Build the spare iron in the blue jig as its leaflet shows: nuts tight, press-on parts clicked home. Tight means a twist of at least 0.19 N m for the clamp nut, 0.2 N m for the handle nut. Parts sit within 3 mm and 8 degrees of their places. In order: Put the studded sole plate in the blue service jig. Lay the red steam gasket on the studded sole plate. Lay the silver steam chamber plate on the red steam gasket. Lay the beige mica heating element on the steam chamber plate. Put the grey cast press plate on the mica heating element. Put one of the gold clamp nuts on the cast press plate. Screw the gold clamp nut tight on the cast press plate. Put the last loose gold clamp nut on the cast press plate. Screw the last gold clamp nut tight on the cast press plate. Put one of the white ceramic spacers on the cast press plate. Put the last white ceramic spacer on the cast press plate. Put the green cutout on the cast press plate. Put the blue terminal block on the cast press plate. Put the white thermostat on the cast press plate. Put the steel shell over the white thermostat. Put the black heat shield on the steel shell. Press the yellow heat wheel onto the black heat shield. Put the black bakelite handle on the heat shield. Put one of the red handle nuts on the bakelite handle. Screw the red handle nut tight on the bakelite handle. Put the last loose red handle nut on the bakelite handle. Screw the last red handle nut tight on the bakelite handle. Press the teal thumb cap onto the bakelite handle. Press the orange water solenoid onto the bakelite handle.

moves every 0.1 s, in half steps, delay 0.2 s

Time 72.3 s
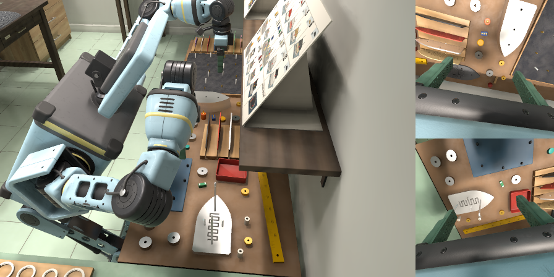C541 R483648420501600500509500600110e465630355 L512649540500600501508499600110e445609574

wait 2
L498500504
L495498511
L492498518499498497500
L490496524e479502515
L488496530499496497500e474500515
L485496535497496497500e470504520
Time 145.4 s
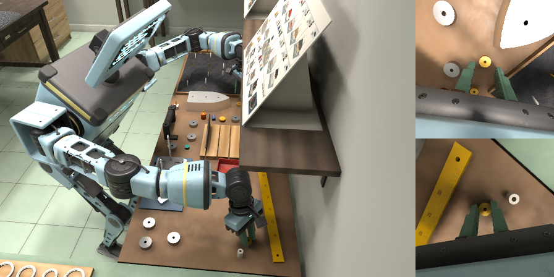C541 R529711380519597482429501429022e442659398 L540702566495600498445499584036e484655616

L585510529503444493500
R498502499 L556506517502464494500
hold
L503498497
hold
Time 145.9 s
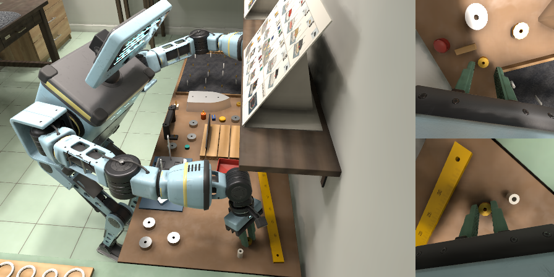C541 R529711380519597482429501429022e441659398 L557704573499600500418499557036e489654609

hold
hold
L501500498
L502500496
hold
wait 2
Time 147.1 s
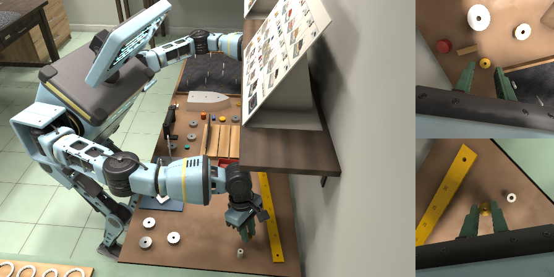C541 R527703382519597484441498420022e440655397 L557704572500600500418500557036e489654609

R455472561500438511500
R447466569501438509500
R441464573501440509500
R436460575501440509500
R433460576501438507500
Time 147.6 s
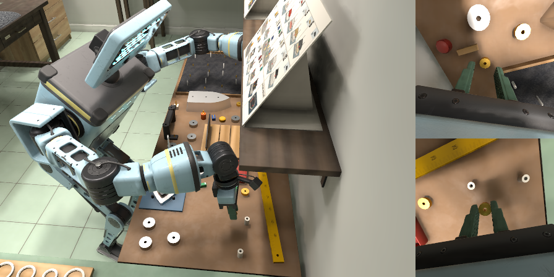C541 R513694401518598493500493400022e430650386 L557704572500600500418500557036e489654609

R429462576502438505500
R425466575504438506500
R423472576506440507500
R422482578507440505500
R420494577508440501500
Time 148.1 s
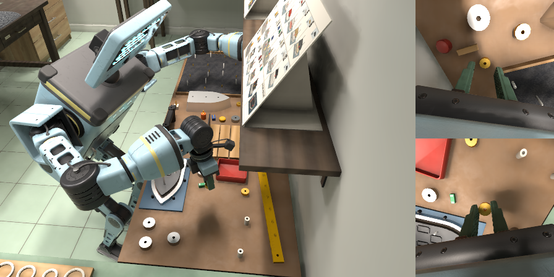C541 R496685419515599503550495414022e422647380 L557704572500600500418500557036e489654609

R418508576508440501500e479510483
R422522572511440500500e486516488
R428534568512438498500e486530486
R445544555512438496500e490540487
R460548539512444496500e493542491
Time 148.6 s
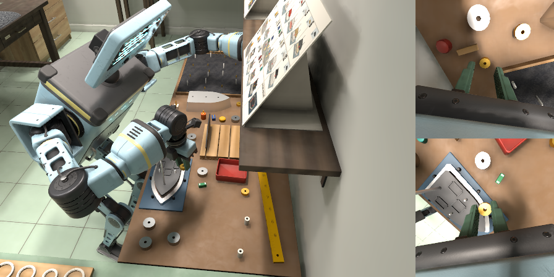C541 R473690441509598518592499460022e417651375 L557704572500600500418500557036e489654609

R478532521510466498500e492526492
R495510507504488500500e495506496
Re500500500
R502500501500500500500
L500500500
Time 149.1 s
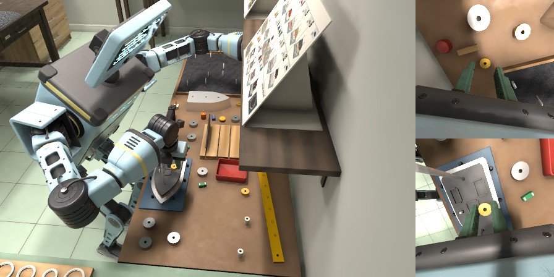C541 R470696444506597525598499480022e416657374 L557704572500600500418500557036e489654609

R500502500
R501508503
R500518504
R501522503
R500518500
R500512500
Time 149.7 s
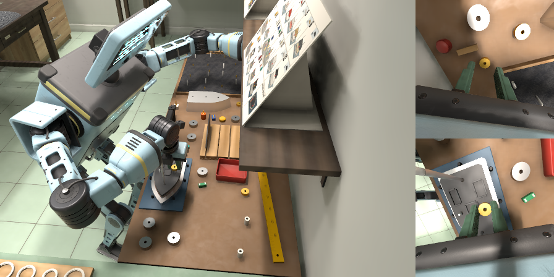C541 R470699445506597525598499480022e417658374 L557704572500600500418500557036e489654609

hold
hold
R500502500499500502514
R500502500499500502513
R500502500500500500500
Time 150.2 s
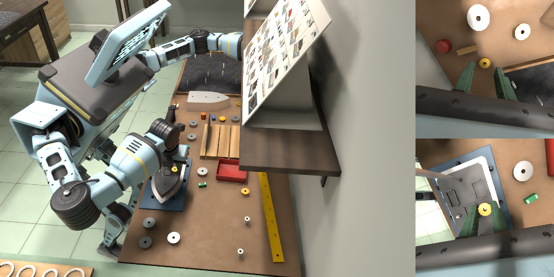C541 R470700445505597525598499480026e417659374 L557704572500600500418500557036e489654609

hold
R500500500498500499500
R501500498486500503500
R501502498472500505500
R501502498467500506500
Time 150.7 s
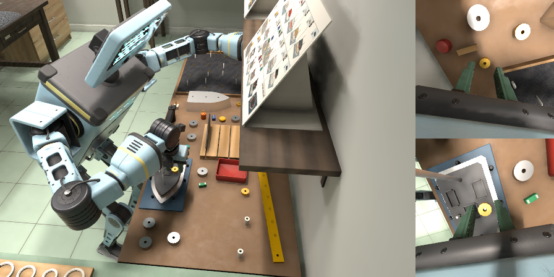C541 R470700445504598518598499480035e418658375 L557704572500600500418500557036e489654609

R500500496467500506500
R499500497480500502500
R500500500
hold
R500500500500500500465
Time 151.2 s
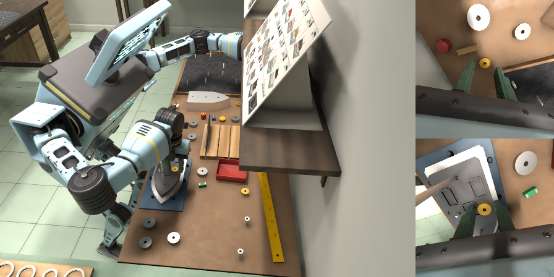C541 R470701444501600499598499480035e426653381 L557704572500600500418500557036e489654609

R500500500
hold
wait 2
R500502500
R500504500500506500500
R500504500500538500500
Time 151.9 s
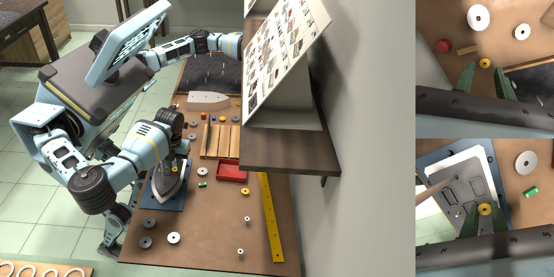C541 R470701444501600499598499480022e426653381 L557704572500600500418500557036e489654609

R500504500500574500500e501492503
R500504500500590500500
R500504500500594500500
R500504500500592500500
R500504500500592500500e499488502
